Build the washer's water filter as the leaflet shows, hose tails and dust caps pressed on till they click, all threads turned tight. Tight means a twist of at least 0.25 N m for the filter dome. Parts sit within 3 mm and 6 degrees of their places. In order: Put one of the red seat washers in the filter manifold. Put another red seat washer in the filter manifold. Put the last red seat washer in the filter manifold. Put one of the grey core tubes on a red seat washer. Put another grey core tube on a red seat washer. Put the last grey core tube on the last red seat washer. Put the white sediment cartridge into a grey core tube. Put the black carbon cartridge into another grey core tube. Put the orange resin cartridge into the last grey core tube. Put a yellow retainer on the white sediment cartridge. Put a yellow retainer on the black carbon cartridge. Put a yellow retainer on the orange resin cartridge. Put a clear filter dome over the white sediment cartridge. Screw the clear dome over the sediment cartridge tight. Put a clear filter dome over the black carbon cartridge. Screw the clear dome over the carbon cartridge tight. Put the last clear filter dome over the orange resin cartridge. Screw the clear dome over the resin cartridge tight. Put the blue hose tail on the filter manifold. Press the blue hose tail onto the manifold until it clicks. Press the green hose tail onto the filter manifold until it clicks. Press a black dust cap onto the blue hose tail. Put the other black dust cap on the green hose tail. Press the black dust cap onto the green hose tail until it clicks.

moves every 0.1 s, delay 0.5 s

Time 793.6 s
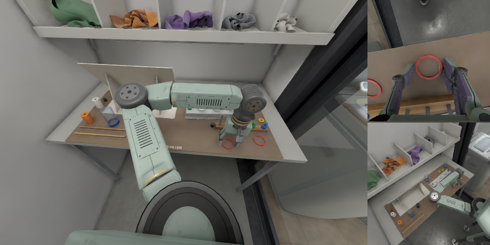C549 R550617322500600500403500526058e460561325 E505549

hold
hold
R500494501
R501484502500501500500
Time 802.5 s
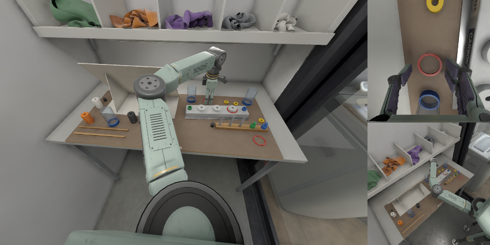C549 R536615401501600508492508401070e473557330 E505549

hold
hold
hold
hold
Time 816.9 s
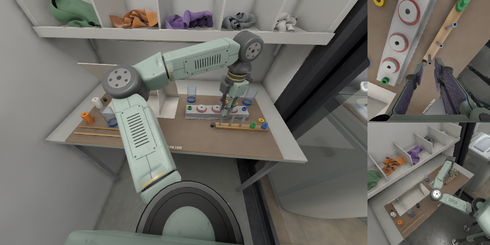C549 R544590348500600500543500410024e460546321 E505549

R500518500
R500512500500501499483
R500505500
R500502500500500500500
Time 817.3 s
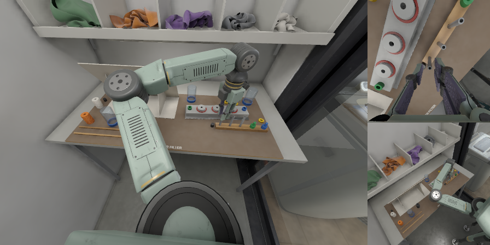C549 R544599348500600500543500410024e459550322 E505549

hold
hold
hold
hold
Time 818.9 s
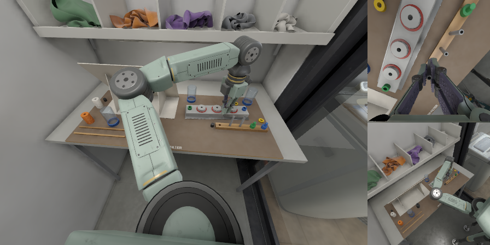C549 R548593354500600500542500409007e463549324 E505549

R511503512
hold
R502501502
hold
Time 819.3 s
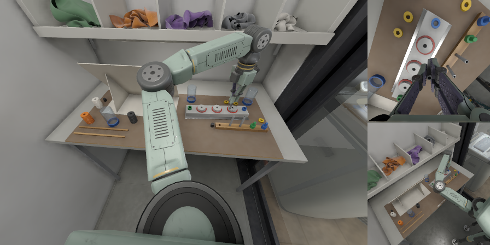C549 R560590368500600499542499409007e479548329 E505549

R500501500
hold
hold
R504502501
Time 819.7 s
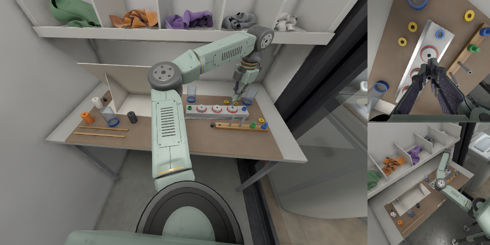C549 R564591372500600500542500409007e486548330 E505549

R507505503501500501500
R506508503
R502509501
R500509500
R500509500
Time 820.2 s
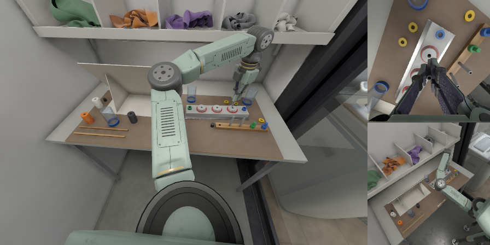C549 R564591372500600500542500409007e486548330 E505549

R500509500
R500508500
R500505500
hold
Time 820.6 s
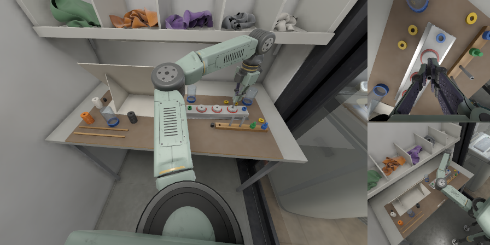C549 R566594373499600501542501409007e488549331 E505549

hold
R500501500500500500517
R500500500
hold
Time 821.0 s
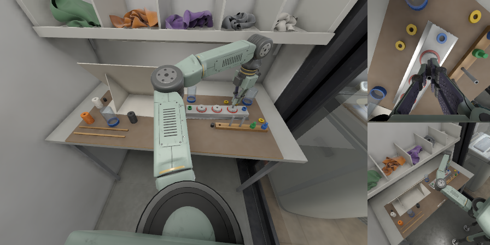C549 R566598373499600501542501409007e487551332 E505549

hold
hold
hold
hold
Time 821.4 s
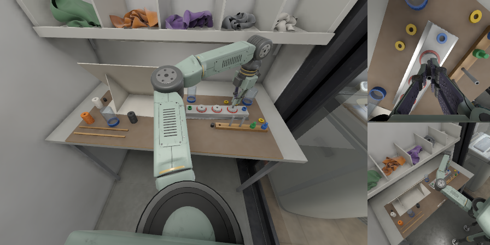C549 R566598373499600501542501409008e487551332 E505549

hold
hold
hold
R500499500
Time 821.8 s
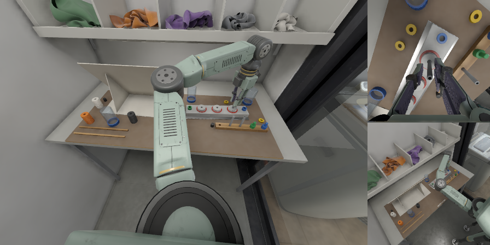C549 R566598373499600501542501409024e487551332 E505549

R500493500
R500484500
R500473500
R501466497
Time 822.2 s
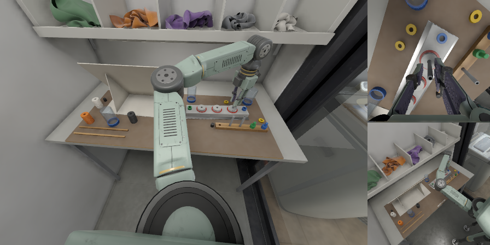C549 R566598373499600501542501409024e487551332 E505549

R502472486
R504482474
R505498463499499500500
R507508456
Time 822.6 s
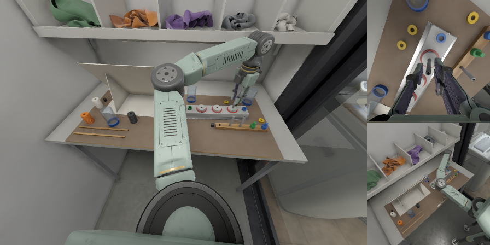C549 R566594373499600501542501409024e487550331 E505549

R506514460
R505514465
R503511476499500499500
R502507485
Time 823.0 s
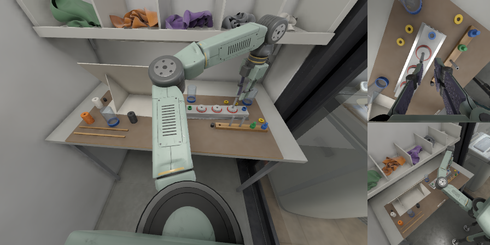C549 R567584365499600501542501409024e487544329 E505549

R501503493
R501501498
hold
hold
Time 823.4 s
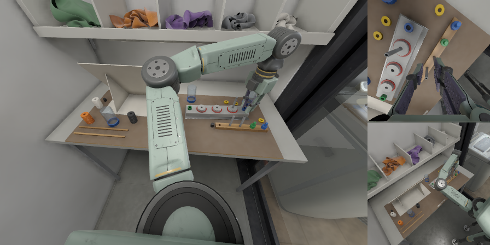C549 R569589349499600501543501410024e483544329 E505549

hold
R499506499
R498512498
R499518499
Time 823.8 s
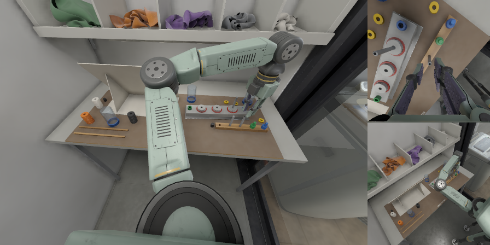C549 R570590346500600500543500410024e482544329 E505549

R499522500
R499525500e498515504
R500523500
R500518500
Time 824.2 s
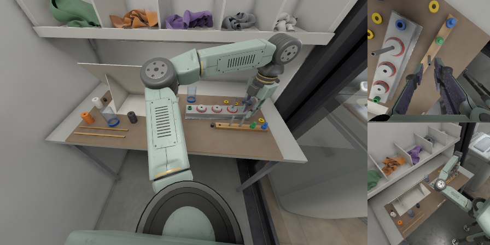C549 R569592346500600500543500410024e482545329 E505549

R500511500500501500484
R500506500
R500502500500500500500
hold
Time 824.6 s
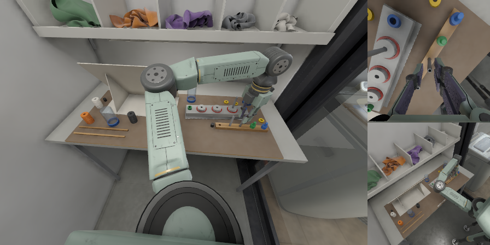C549 R569601346500600500543500410024e481549330 E505549

hold
hold
R500492500
R499482501
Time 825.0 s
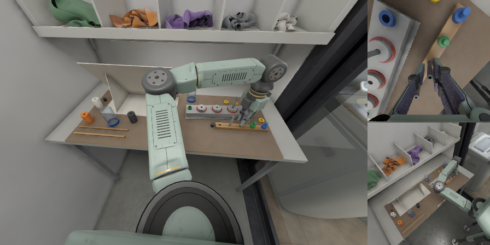C549 R569606346500600500542500409013e480552331 E505549

R495473505
R489469513
R479471524
R470479532
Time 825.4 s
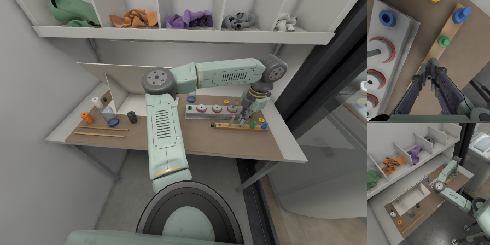C549 R569605346500600500542500409007e480552331 E505549

R464488537
R463495537
R466502532
R470505527
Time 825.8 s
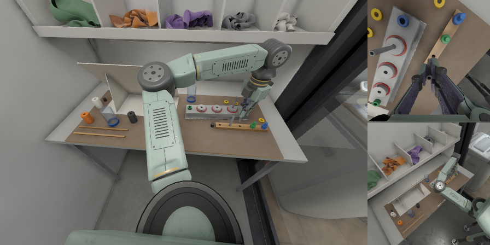C549 R566594350500600500542500409007e479548329 E505549

R479505520
R486504513
R494502506
hold
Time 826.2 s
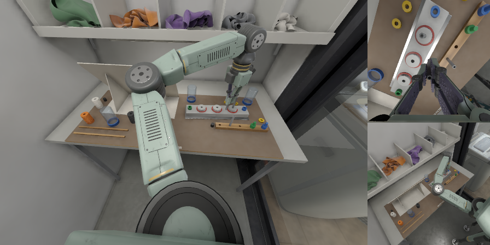C549 R551589365500600499542499409007e472547327 E505549

hold
hold
R504503502501500501500
R507506503
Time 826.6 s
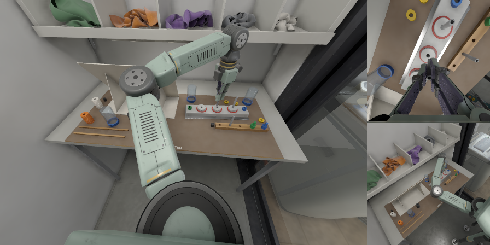C549 R542591372500600499542499409007e468549326 E505549

R506509503
R503510501
R501509500
R500508500
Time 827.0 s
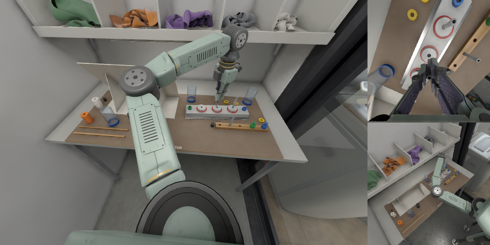C549 R542591373500600500542500409007e468549326 E505549

R500508500
R500509500
hold
hold
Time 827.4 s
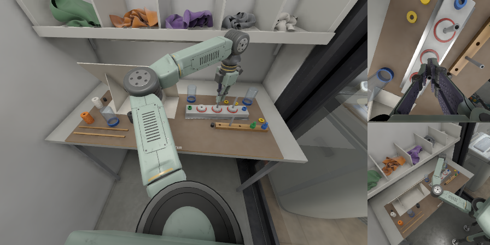C549 R545595374499600500542501409007e470550327 E505549

hold
hold
R500501500500500500517
hold
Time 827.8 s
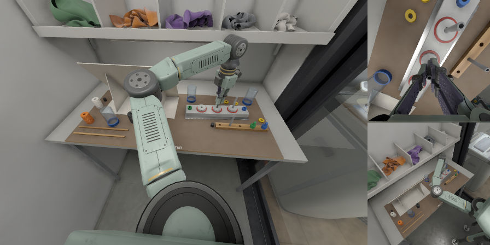C549 R544598374499600501542501409007e469552327 E505549

hold
hold
hold
hold
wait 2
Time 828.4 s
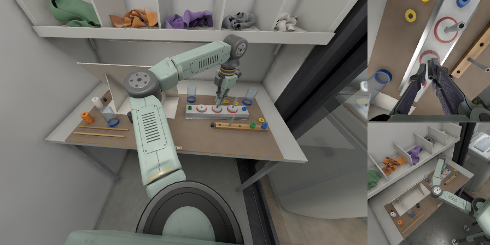C549 R544598374499600501542501409015e469552327 E505549

hold
hold
R500492500
R500483500
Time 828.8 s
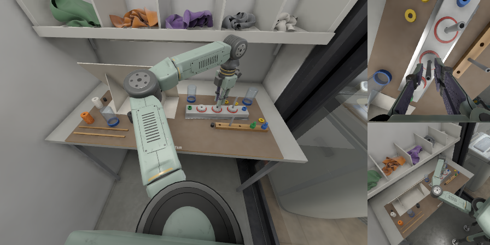C549 R544598374499600501542501409024e469552327 E505549

R500471499
R501466497
R507472486
R513485474
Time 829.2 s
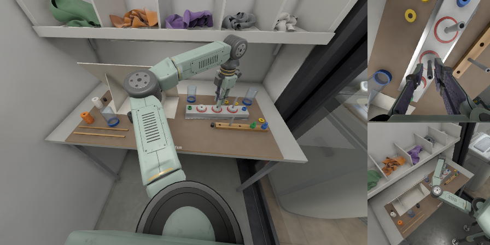C549 R544598374499600501542501409024e469552327 E505549

R517499463
R519509458
R518513461
R517514466499500499500e501506503
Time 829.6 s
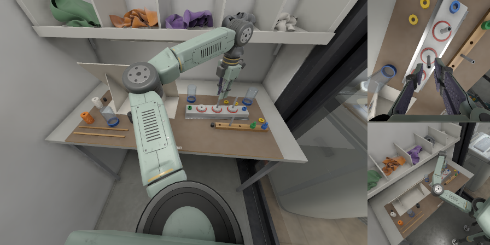C549 R545586372500600501542501409024e470547326 E505549

R512511476
R507507485
R503504493
hold
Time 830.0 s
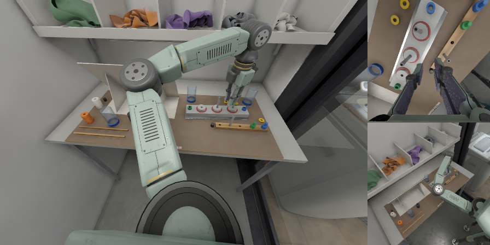C549 R552586357499600501542501409024e470544325 E505549

R500500500
hold
hold
hold
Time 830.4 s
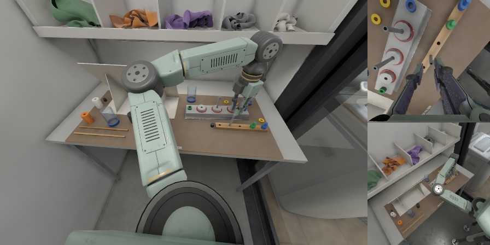C549 R557590347500600501542501409024e470546326 E505549

R500506499
R499512498
R499519499
R500522500
R500523500
R500522500
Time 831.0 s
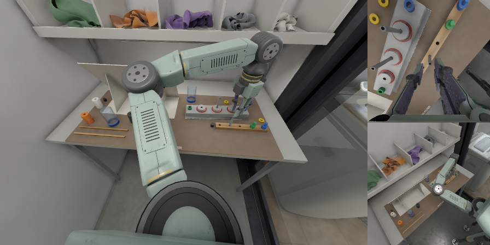C549 R557590347500600500542500409024e471546326 E505549

R500518499
R500512500500500500484
R500506500
R500502500
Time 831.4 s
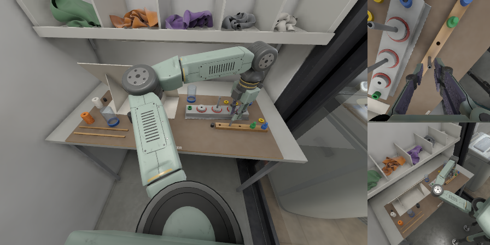C549 R557598347500600500542500409024e469549326 E505549

R500500500
hold
hold
R500492500
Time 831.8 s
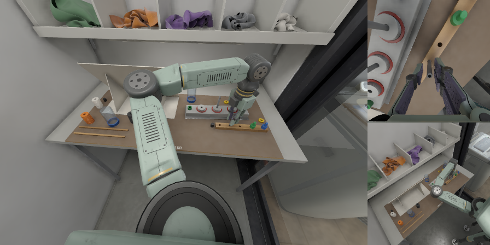C549 R556605347500600500542500409023e469552327 E505549

R499484500500500500497
R496477503
R490474508
R478477516
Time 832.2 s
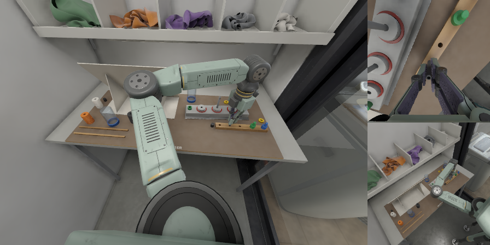C549 R557606347500600500542500409008e469553327 E505549

R468483524
R462489528
R461491529
R461493529
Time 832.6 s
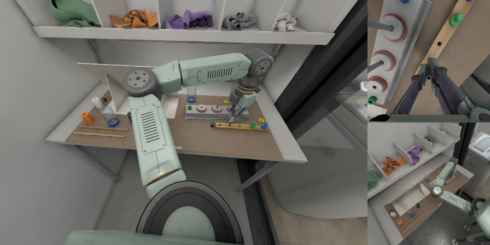C549 R556600347500600500542500409007e468550326 E505549

R461496529
R466500525
R471503521
R480504515
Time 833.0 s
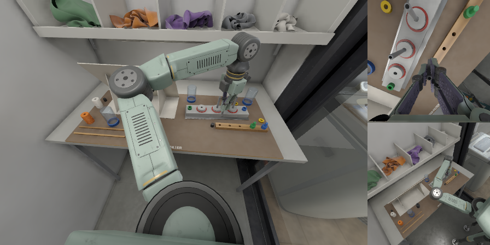C549 R544592356500600500542500409006e461548323 E505549

R487504510
R495502504
hold
R500500500
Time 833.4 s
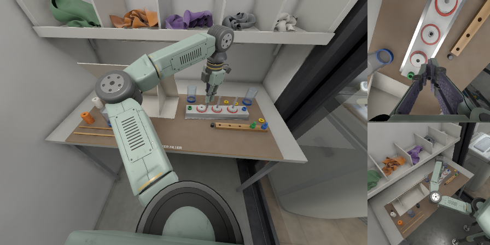C549 R527590368500600500542500409006e454549319 E505549

hold
hold
R507500500
R515500500
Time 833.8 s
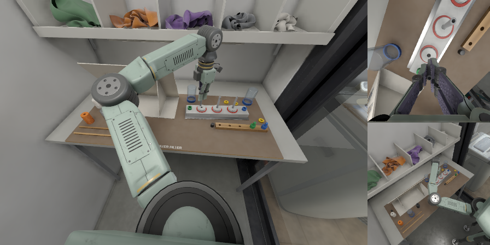C549 R521591373500600500542500409006e452551318 E505549

R522500501
R525500501
R526501501
R526502501
R526502501
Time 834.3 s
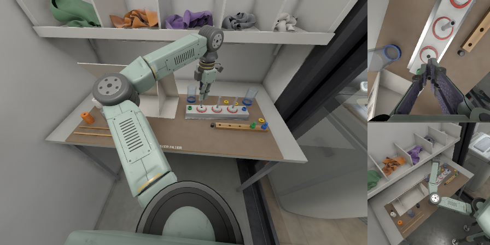C549 R523591373500600500542500409006e453550318 E505549

R525503501e520503510
R520506501e517505509
R515509500500500500500
R510511500
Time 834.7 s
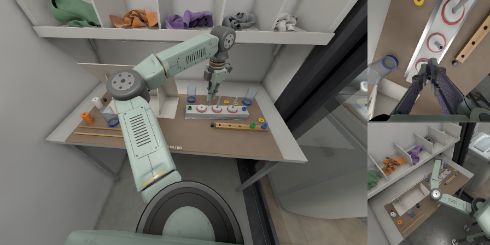C549 R534592374500600500542500409006e460550323 E505549

R505511500
R502512501
R501513501
R501514501
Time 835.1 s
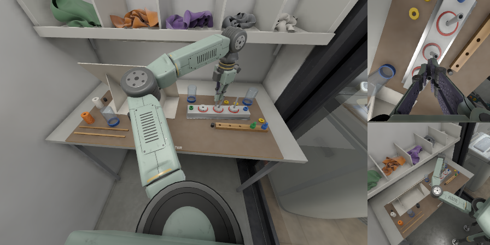C549 R543593374499600500542500409006e468550326 E505549

hold
hold
R502509502
R502504503
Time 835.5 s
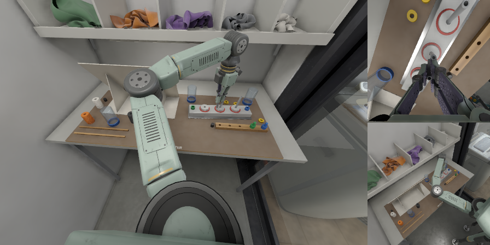C549 R544595374499600500542501409005e470552328 E505549

R500503503
R499503501
R499503499
R500503498
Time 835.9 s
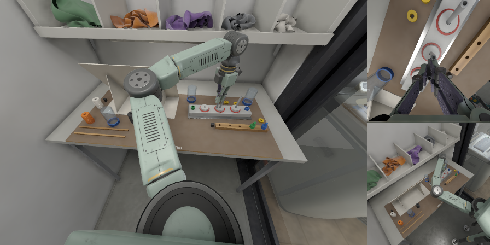C549 R544595374499600501543501409005e469552328 E505549

R501503498
R502503498
R503503499
R504503500
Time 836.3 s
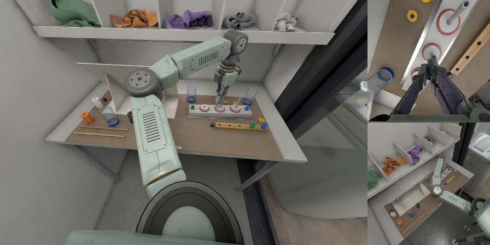C549 R544595374499600500542500409006e469551327 E505549

R503503502
R503503503
R501503503
R500503502
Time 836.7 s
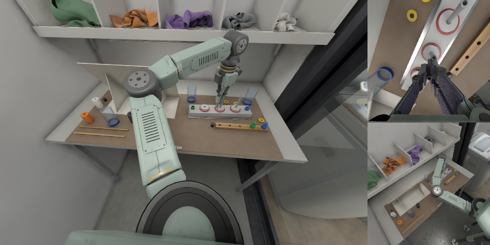C549 R544595374499600500543501410005e469551327 E505549

R500503502
hold
hold
hold
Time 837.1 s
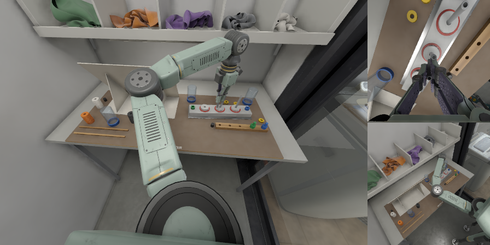C549 R544595374499600500543500410005e470551327 E505549

R501503502
hold
R500503502
R498503500
